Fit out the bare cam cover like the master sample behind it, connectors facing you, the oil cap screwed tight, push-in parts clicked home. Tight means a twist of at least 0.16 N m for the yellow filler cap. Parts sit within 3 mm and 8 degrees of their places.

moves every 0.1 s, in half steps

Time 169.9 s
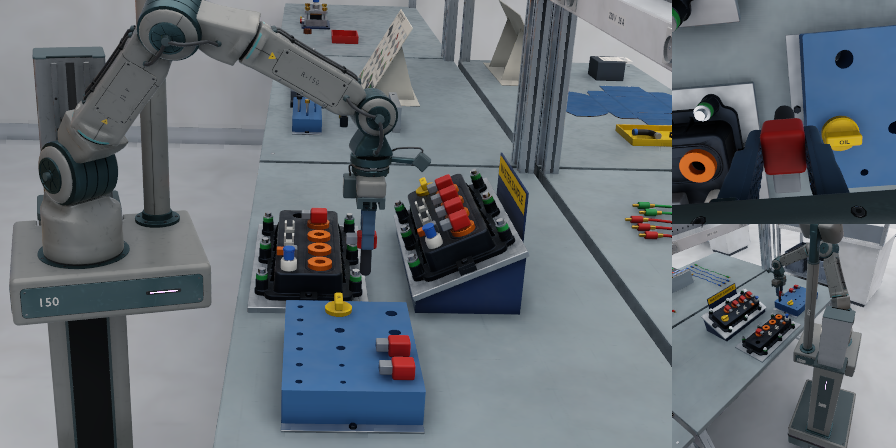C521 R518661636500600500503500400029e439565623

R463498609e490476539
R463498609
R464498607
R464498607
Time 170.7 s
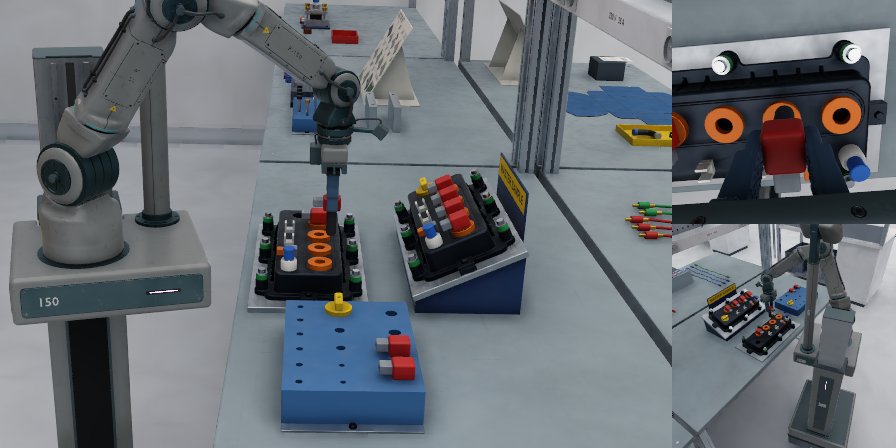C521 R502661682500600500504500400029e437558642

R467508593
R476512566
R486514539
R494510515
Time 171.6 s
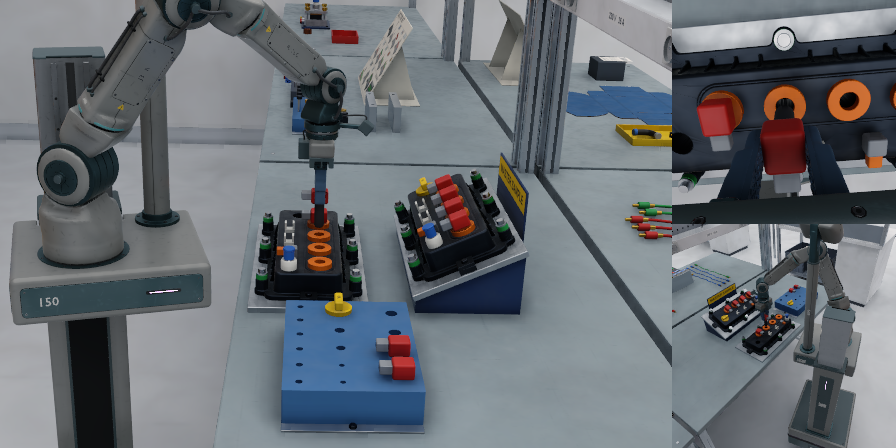C521 R497664697500600500504500400029e440558649

R500522498
R500526500e517512496
R500526502
R500524500
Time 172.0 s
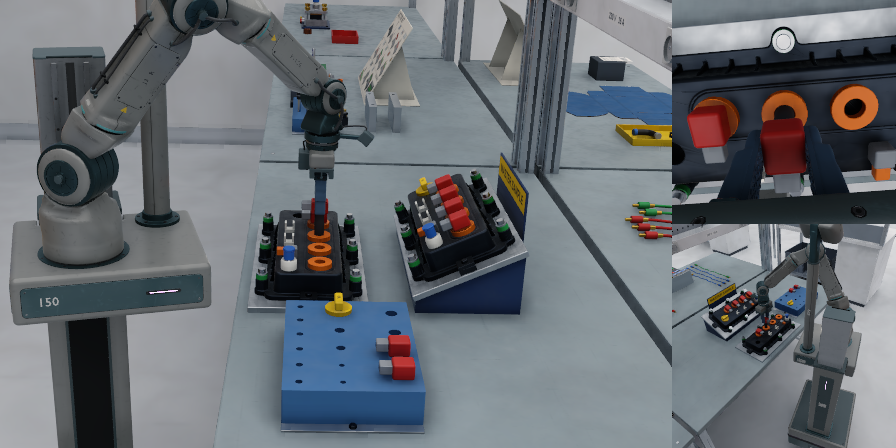C521 R497670697500600500504500400029e443561648

R498524500
R498524500
R500526498
R500524500
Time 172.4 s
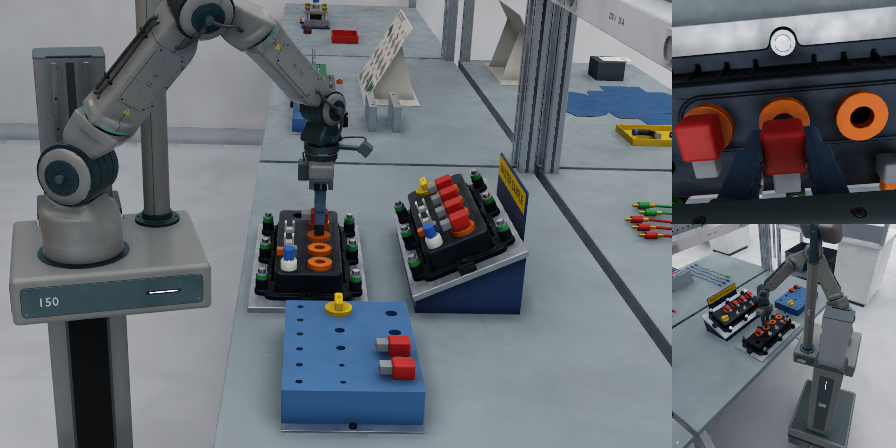C521 R497676697500600500504500400029e446563649

R498524500
R498524500
R500524500
R500524500500500500500
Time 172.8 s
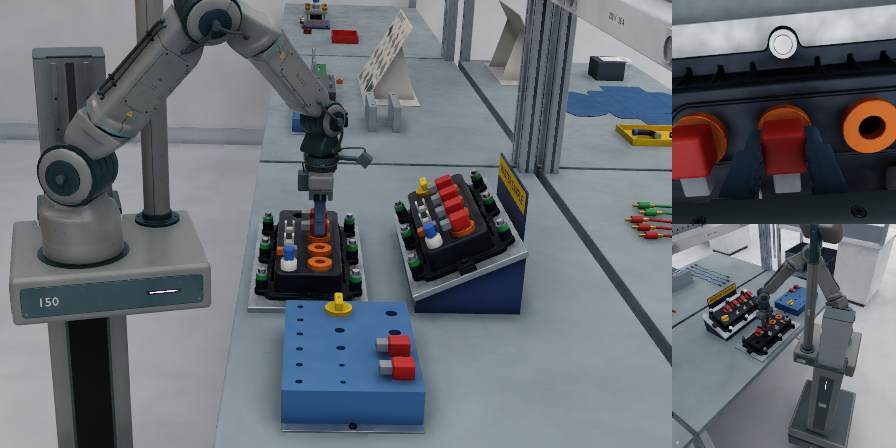C521 R497681697500600500504500400029e448565650

R500524500
R498520500
hold
hold
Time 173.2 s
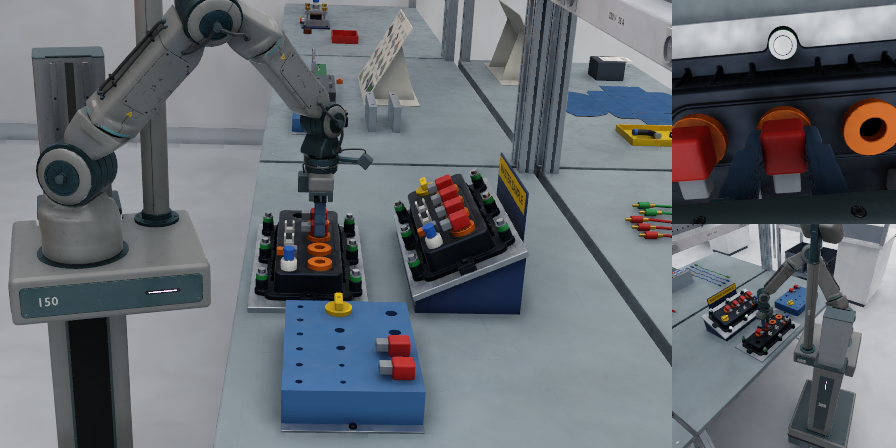C521 R497681697500600501504501400029e449565650

R498510500
R498500500500500500512
R498498500
hold
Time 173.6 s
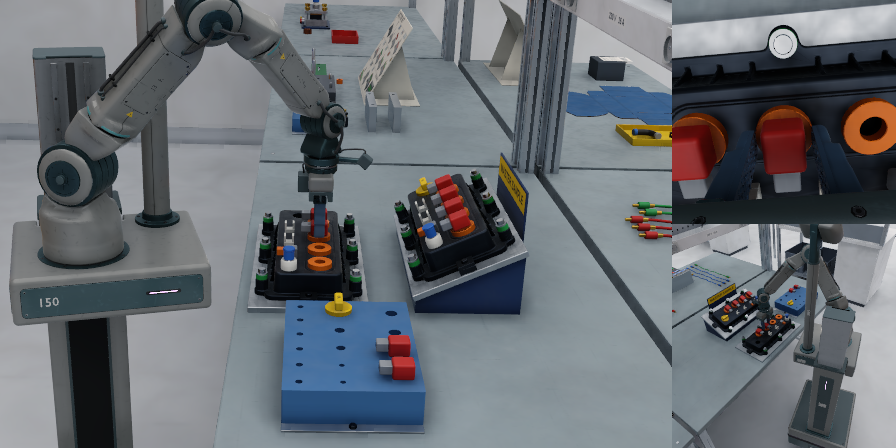C521 R497681697500600501504501400041e449565650

hold
R500496500
R500482500
R500464498
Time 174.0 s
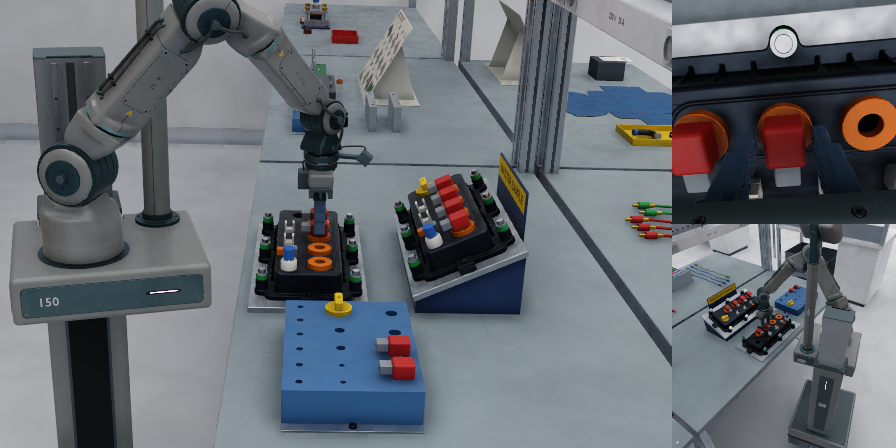C521 R497678697500600501504501400041e448564650

R504454486
R510454469500500500503
R517468440
R524482414
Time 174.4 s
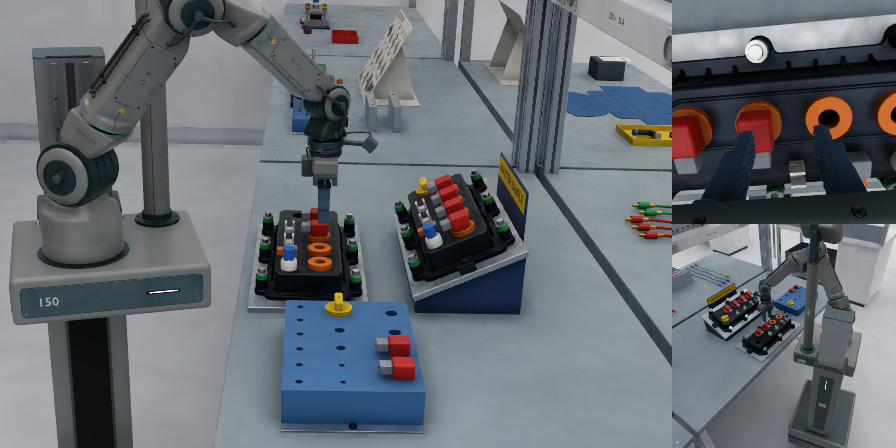C521 R500670688500600500504500400044e442561646

R528494398e488502448
R530500395e492506447
R530502395e496510449
R530502397
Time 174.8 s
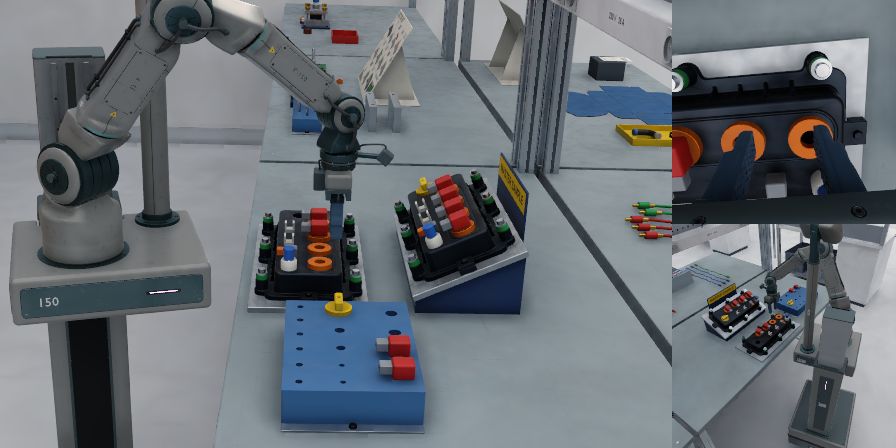C521 R506670666500600501504501400044e440562635

R530504395
R532504395
R530504395
R530502395
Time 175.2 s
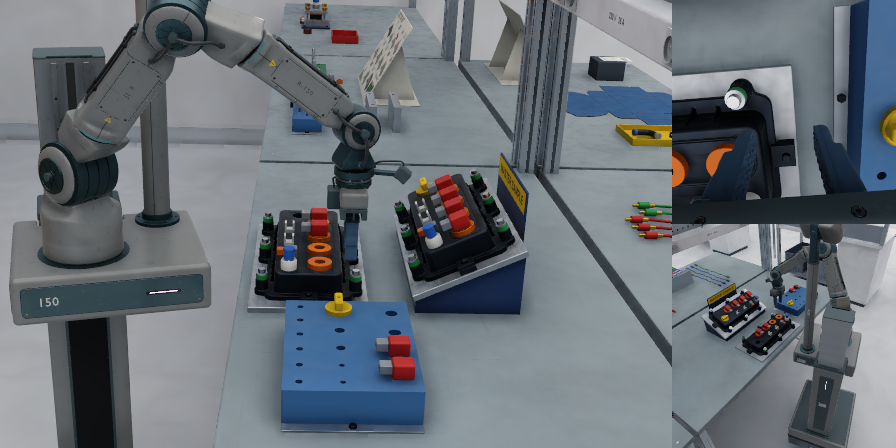C521 R513671643500600501504501400044e440565625

R530502395
R530504395
R530504397
R530502397e505534452
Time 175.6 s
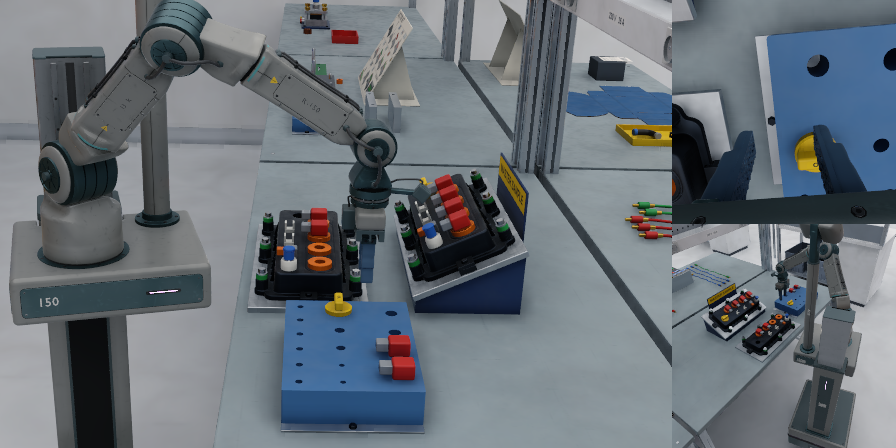C521 R519671621500600500504500400044e441571616

R530502395
R530504395
R530504395
R530504397
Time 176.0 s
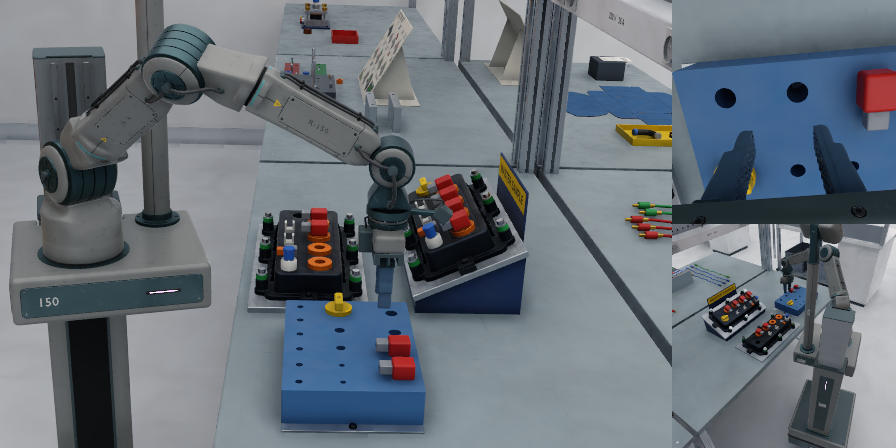C521 R526672598500600500504500400044e444580606

R529506401
R526508410
R520510434
R512508461
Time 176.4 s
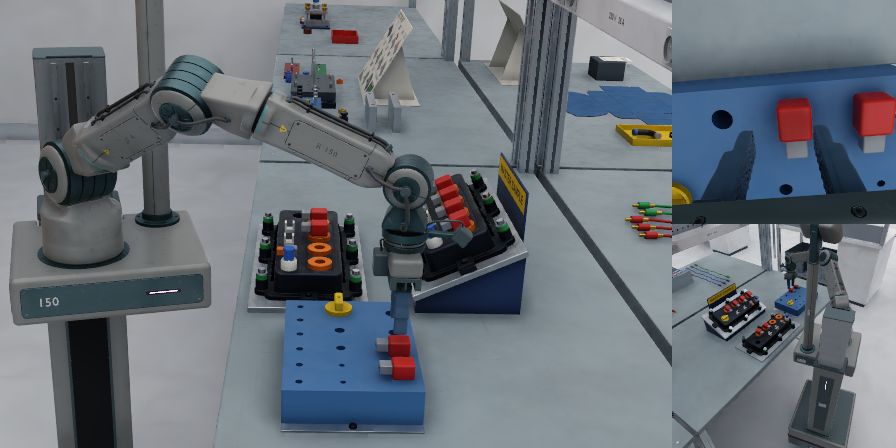C521 R531674581500600501503501400044e448590601

R506504483
hold
hold
hold
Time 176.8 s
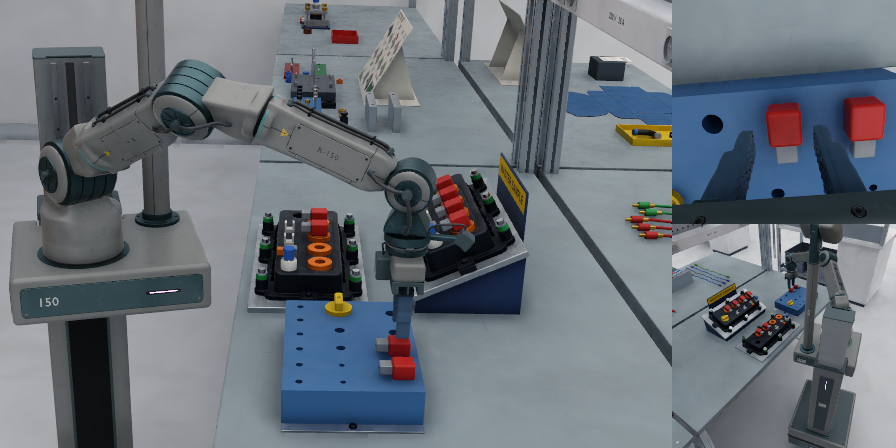C521 R531674580500600500503500400044e449591600

R500512500
R500524498
R500534498
R500538500
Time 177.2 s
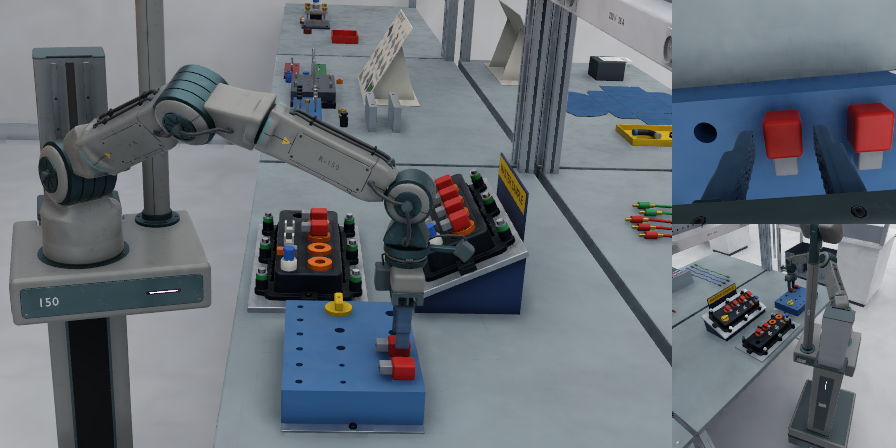C521 R531680580500600500503500400044e450593599

R500534502
R500524500
R498512500
hold
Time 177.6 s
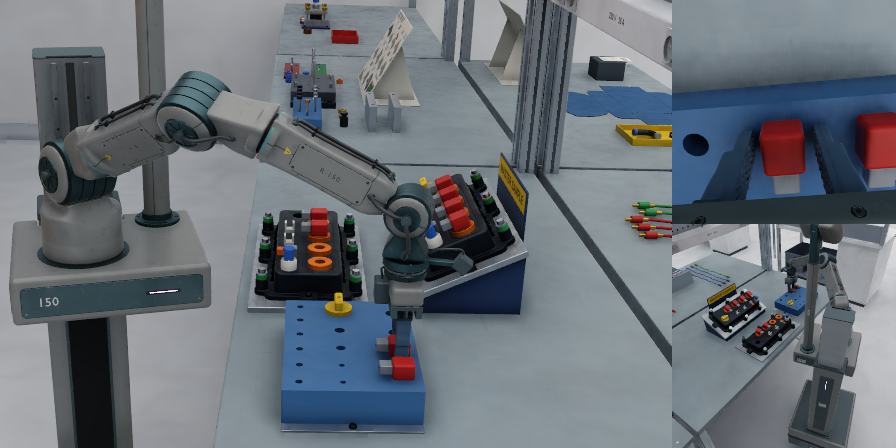C521 R531684580500600500503500400044e450595599

hold
R500498500500500498473
hold
R500500500500500500500
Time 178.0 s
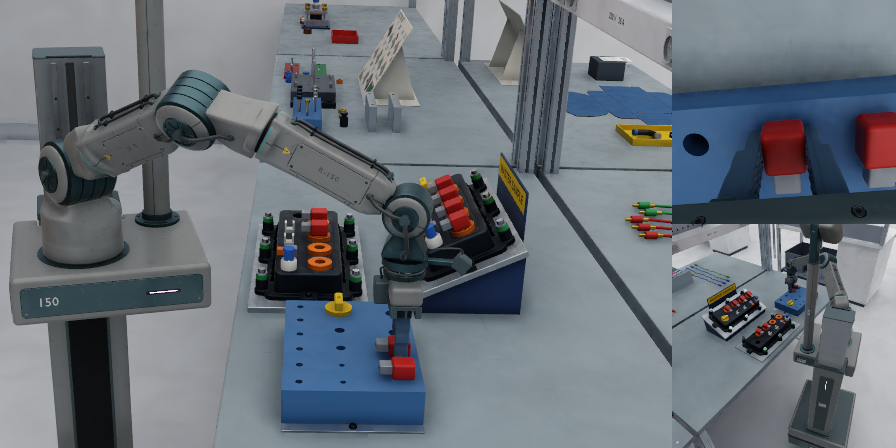C521 R531684580501600500503500400029e450595599

hold
R500496500e496502496
R500480500
R500460500
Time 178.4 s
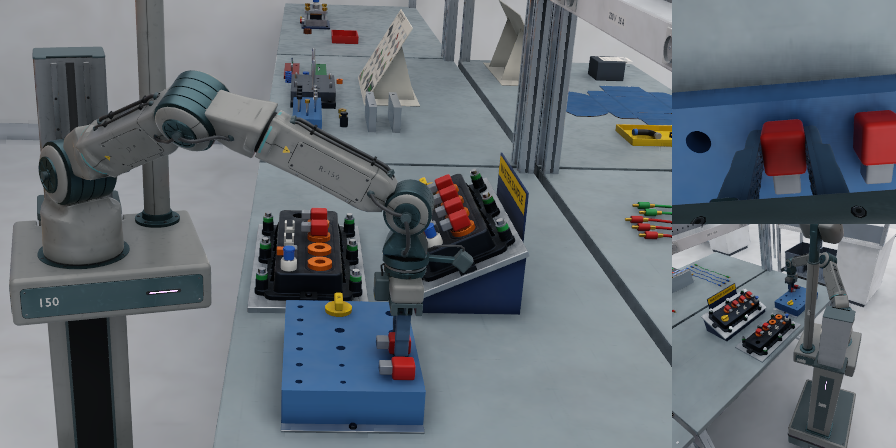C521 R531682580500600500504500400029e450595598

R498430500
R498412504
R491416523
R484434549
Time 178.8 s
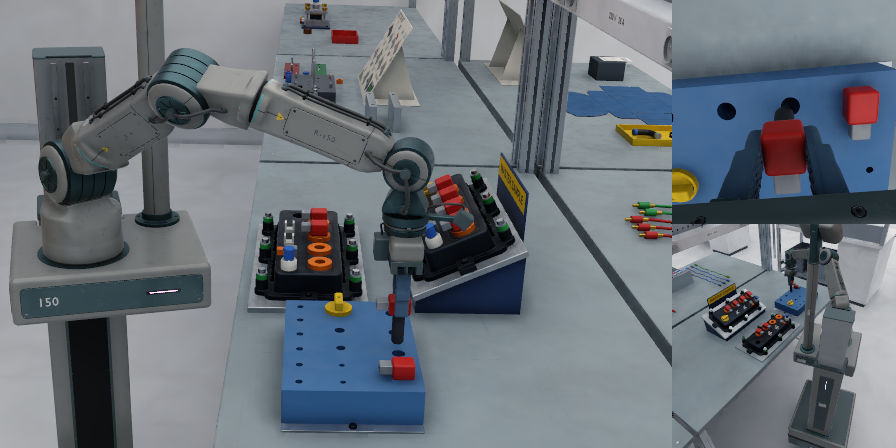C521 R530665583501600500503500400029e447588601

R473458575
R467478595
R464490607e470446533
R463496609e474452533
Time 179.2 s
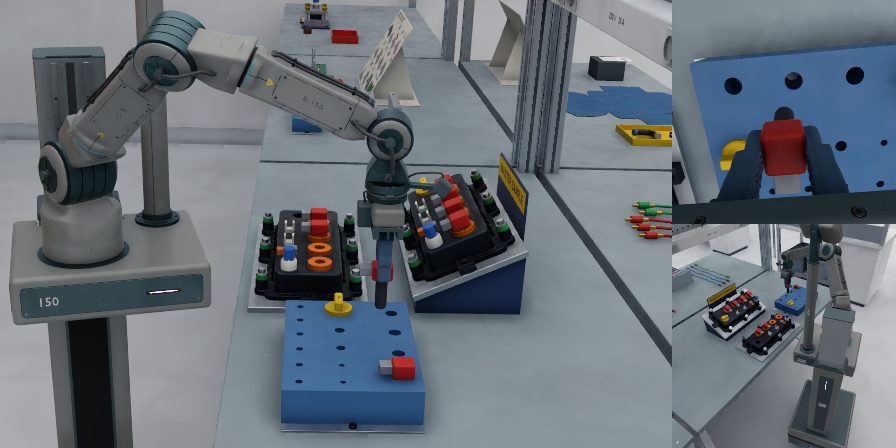C521 R523661604501600500503500400029e440575608

R462498606e478456538
R461498608
R463498609
R464498607
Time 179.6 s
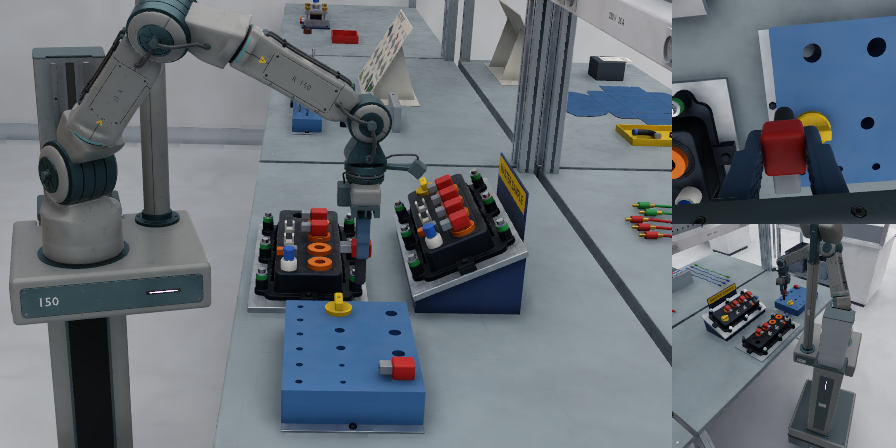C521 R516661627501600500504500400029e436566617

R464498607
R464498607
R464498607
R464500607
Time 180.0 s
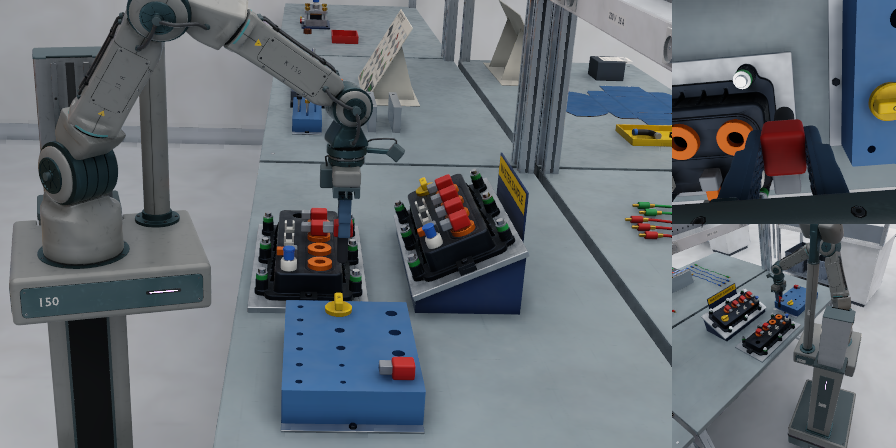C521 R508661649501600500504500400029e433560628

R464500607e495486540
R464500607e500488538
R466502601e502490538
R469506593
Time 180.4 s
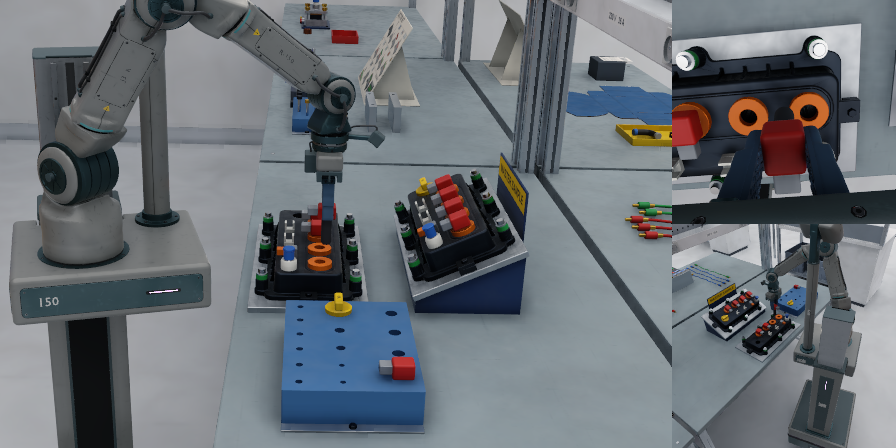C521 R500662672500600500504500400029e433557636

R476508570
R485510541
R494506517
hold
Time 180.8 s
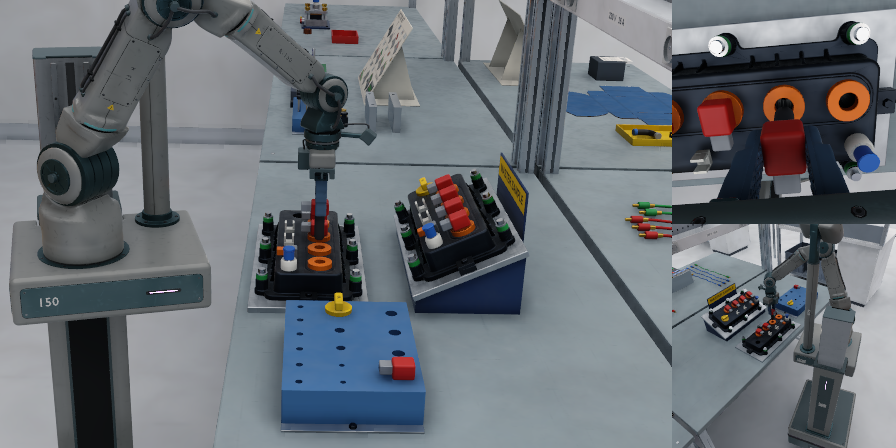C521 R498664680500600500504500400029e434557641

hold
hold
hold
R500512498
R498526498
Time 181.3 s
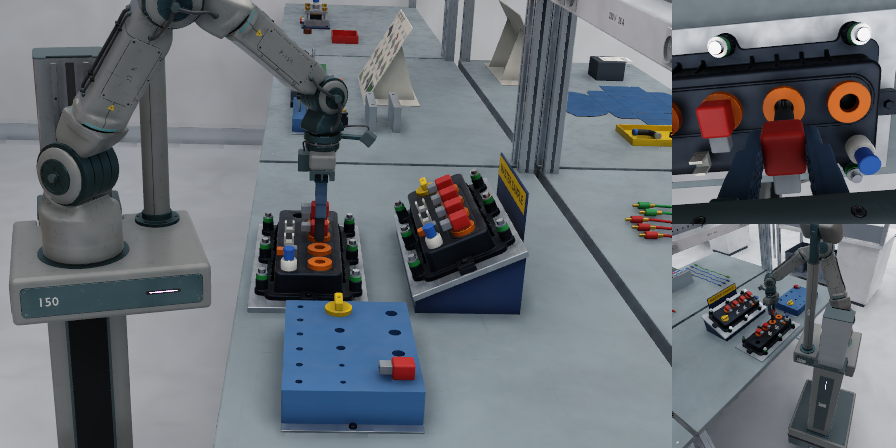C521 R498665679500600500504500400029e435557641

R498530498
R498526500
R500524500
R500524500
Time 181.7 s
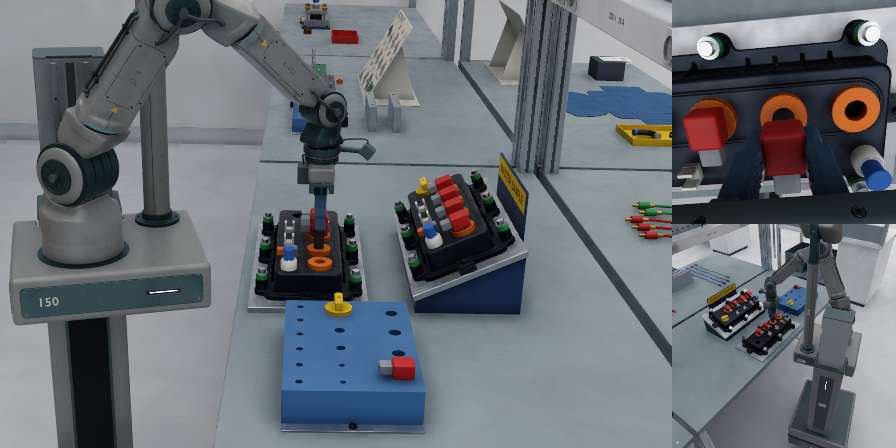C521 R498671679500600500504500400029e438559640

R500526500
R498526500
R498526500
R498524500
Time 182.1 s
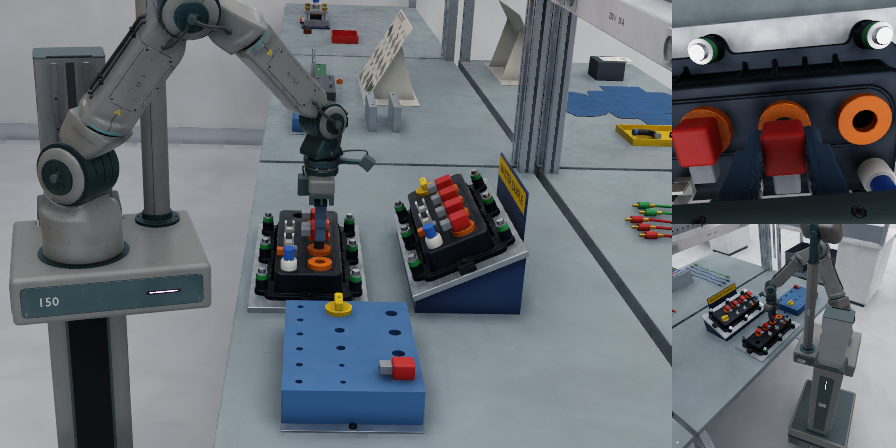C521 R498677679501600501504501400029e442561640

R498524500
R498526500
R498526500
R498524500
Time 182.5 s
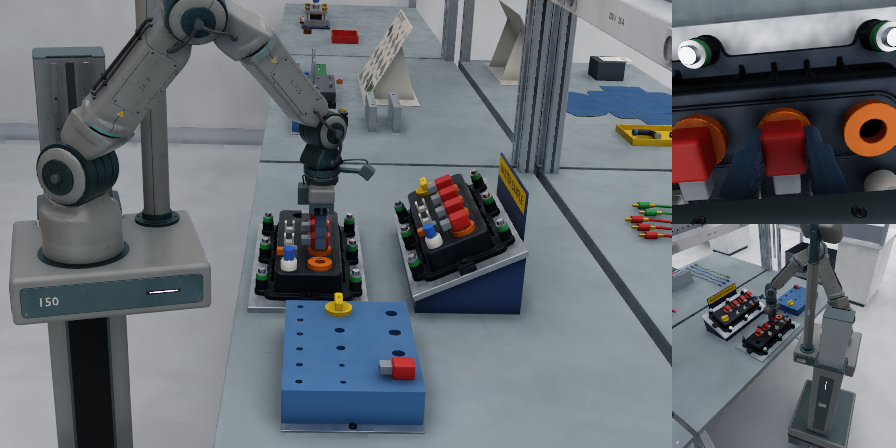C521 R498681679501600500504500400029e445563641

R496522500
hold
hold
R496512498
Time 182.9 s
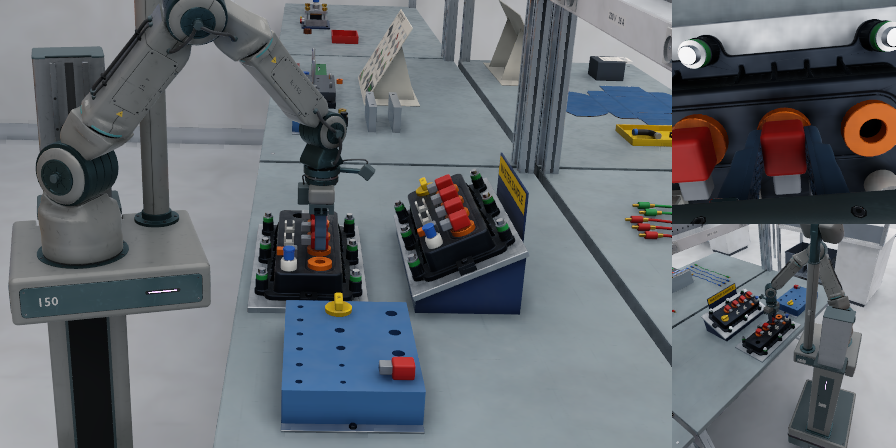C521 R498681679501600500504500400029e445563641

R496504498500500502512
R496502500
R498500500
hold
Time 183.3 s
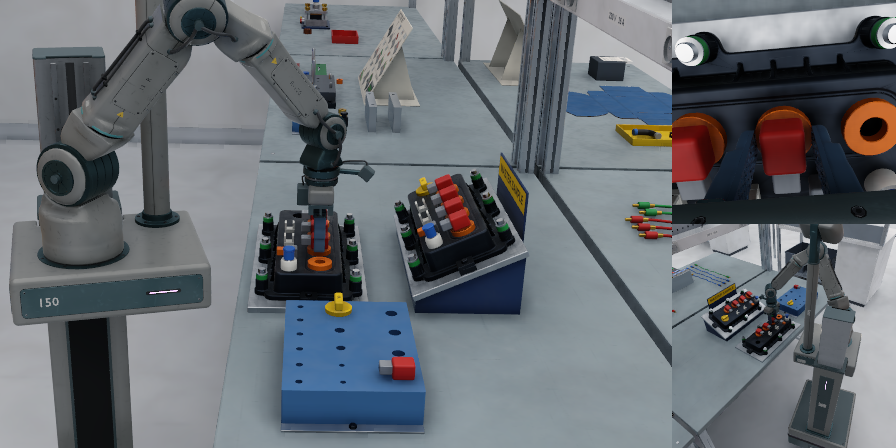C521 R497681679500600500504500400041e445563641

R500494500
R500480500
R500464498
R504454486
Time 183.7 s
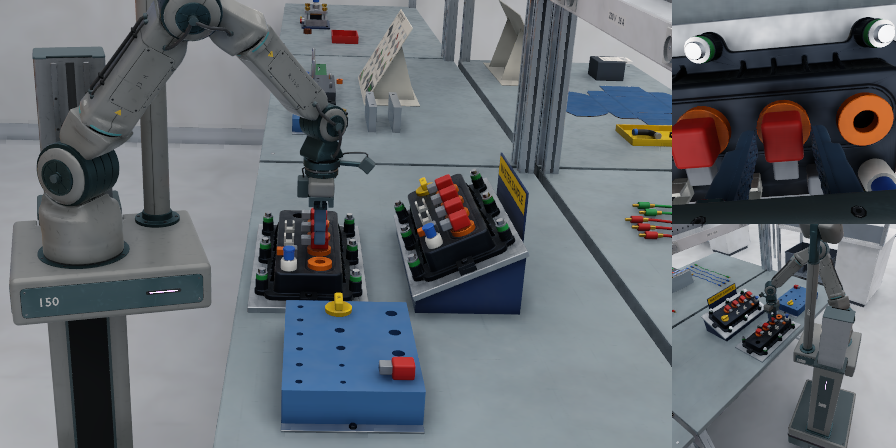C521 R498676679500600500504500400041e442562641

R510456469500500500503
R517468440e477494469
R524482414e485502456
R530494399e491508453
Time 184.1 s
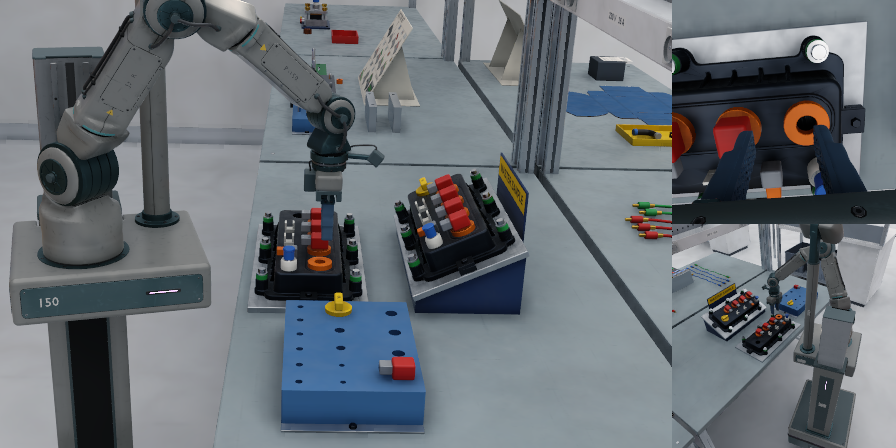C521 R502670665500600500504500400044e437560635

R530500397e495512453
R530502397e497514453
R530502395e499518454
R530504393e501520454
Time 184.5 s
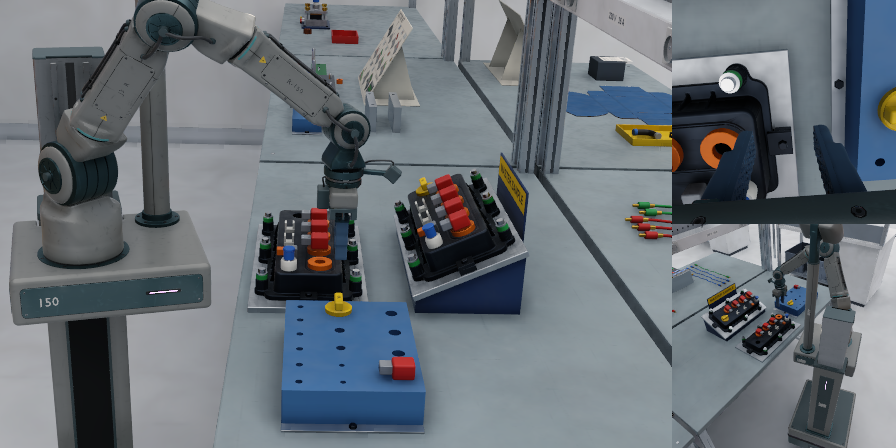C521 R508670642500600500504500400044e437563625

R530504395e503524454
R530502395e503526454
R530502397e505528454
R530504395
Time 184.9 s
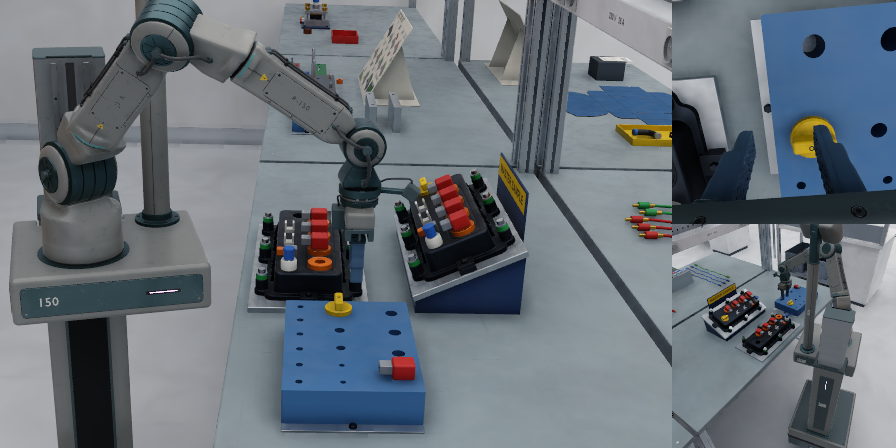C521 R515671620500600500504500400044e438569615

R530504395
R530504395
R530502397
R530502397
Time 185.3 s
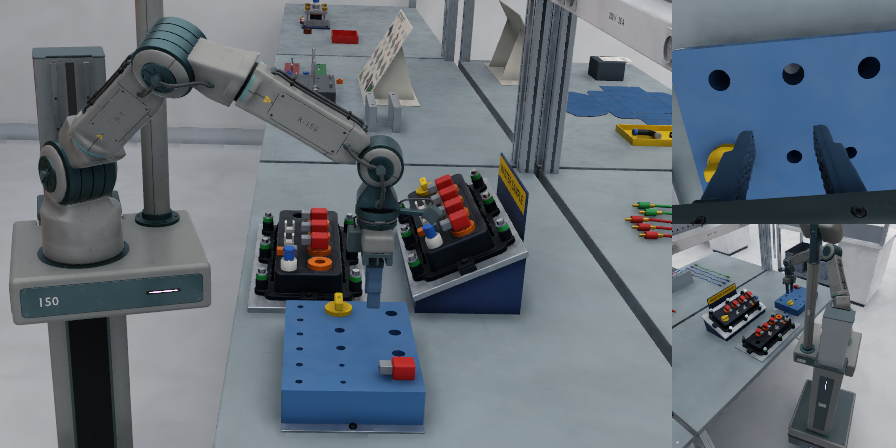C521 R521672597500600500504500400044e440577606

R530504395
R530504395
R530504397
R529506401
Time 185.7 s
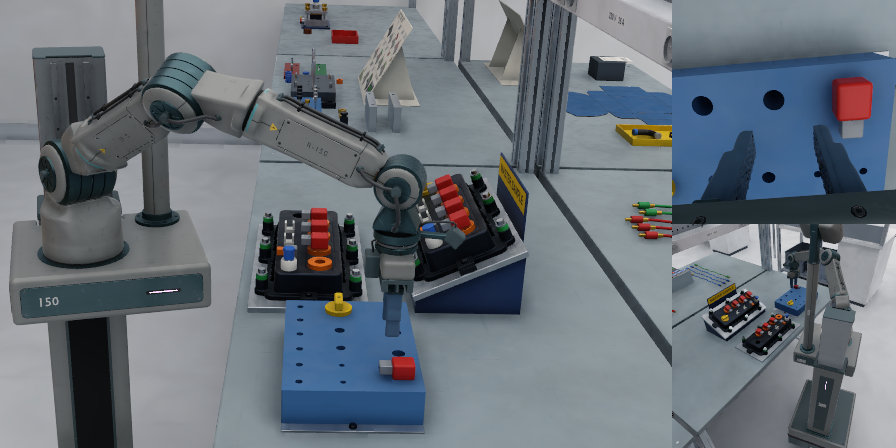C521 R528672575500600500503500400044e445589599

R528508411
R520508434
R513508459
R506504483
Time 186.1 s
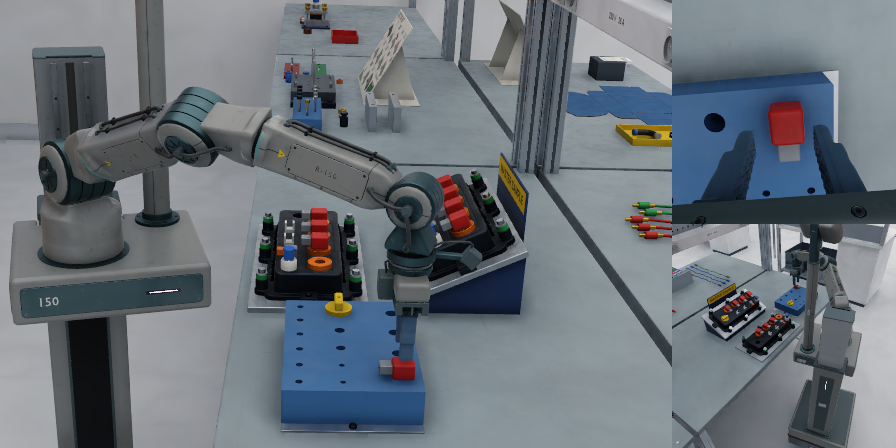C521 R532674563500600500503500400044e451601596

R503502494
hold
hold
R498510500
R498522500e495510491
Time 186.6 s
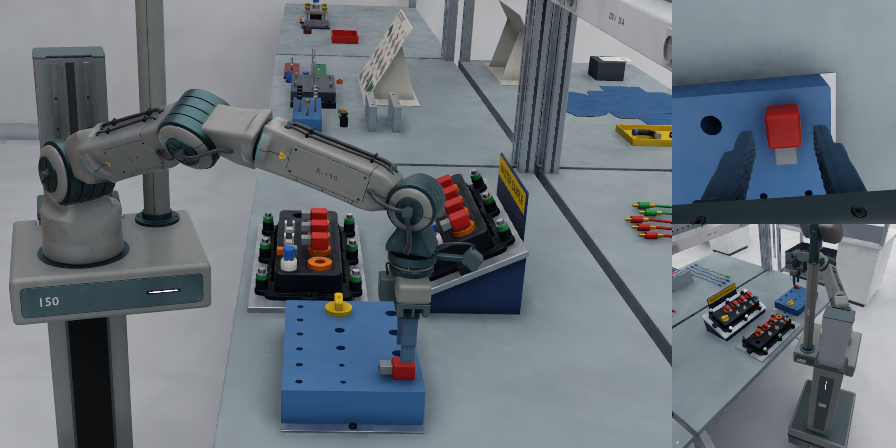C521 R532675562500600500503500400044e451602596

R500534500
R500538500
R500532502
R500522502
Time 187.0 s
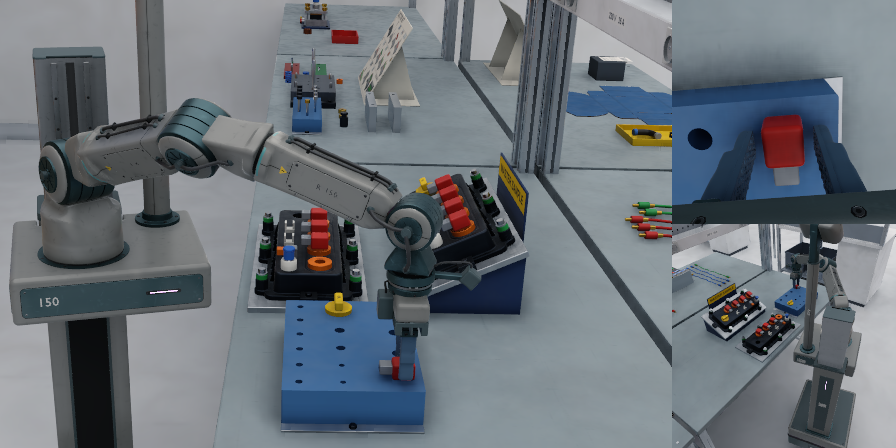C521 R532682562500600500503500400044e452605594

R500512500500500498500
hold
hold
R500498500500500500473
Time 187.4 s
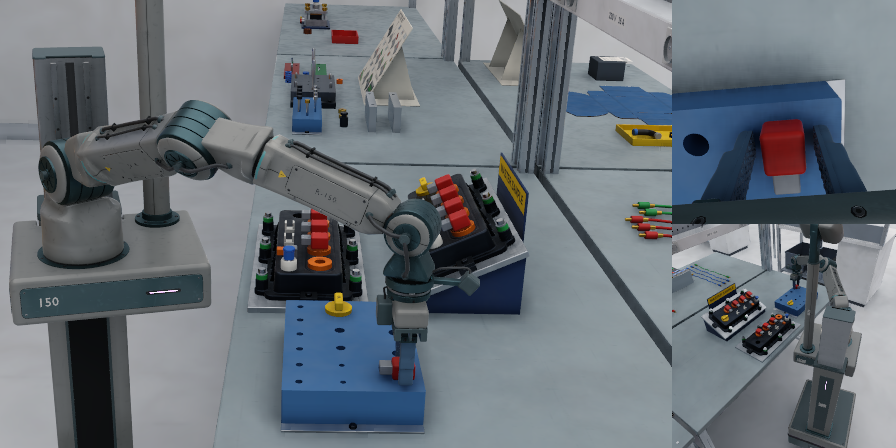C521 R532684562501600500503500400044e451605594

hold
hold
hold
R498496500
R498480500
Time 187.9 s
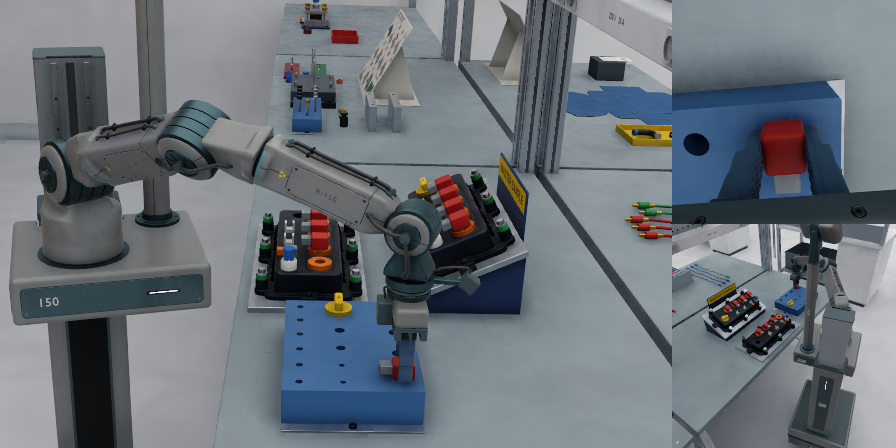C521 R532684562500600500503500400029e451605594

R500458500
R500430500
R498414504
R491416523
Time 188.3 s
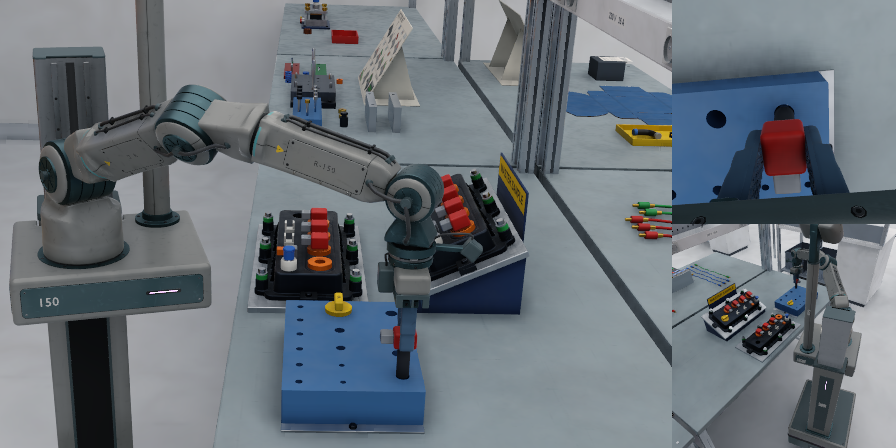C521 R531669563501600500503500400029e450600596

R484434549
R473458577
R467478597
R462490606e459430526
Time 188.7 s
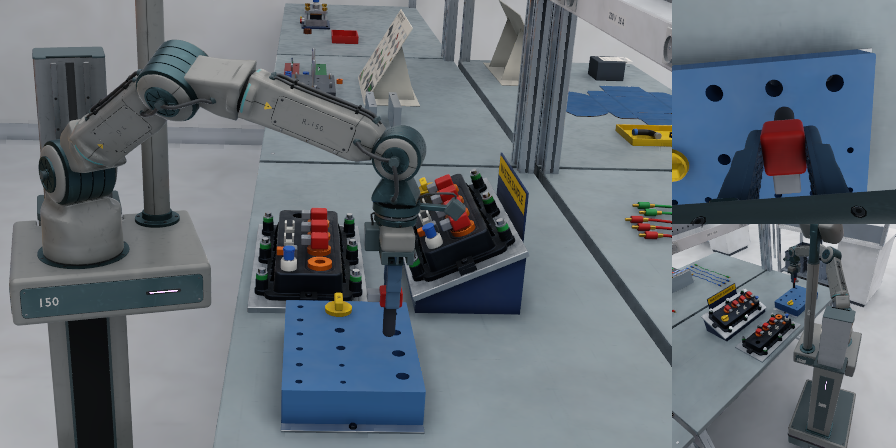C521 R526661580501600500503500400029e443584601

R461496608
R464498607
R464498607
R463498609
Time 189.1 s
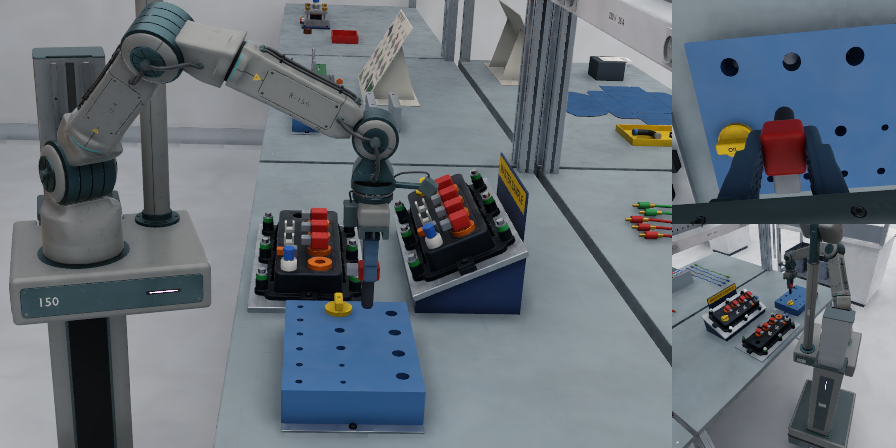C521 R518661603501600500503500400029e436572608

R462498606
R464498607
R463498609e483468542
R464496607e485470541
